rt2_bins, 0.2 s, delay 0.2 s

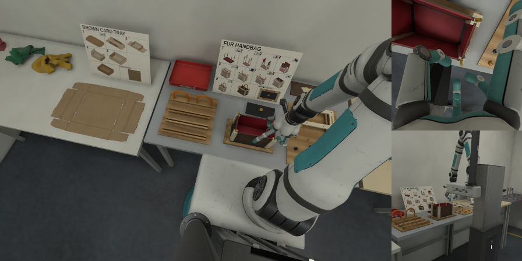R 387 -86 177, 0 0 -100, -60 -80 0, 37, tips 0 -30 135, 112 -36 130, 15 20 131, -15 20 131, -111 -36 131. Base. Camera -2 200 938, 38 9 -92, 24 -97 0

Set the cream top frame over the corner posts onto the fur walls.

0 127 125 125 128 128 115 193 128 129 128 128 128 128 128 128 128 128 128 128 128 128 128 128 128 128
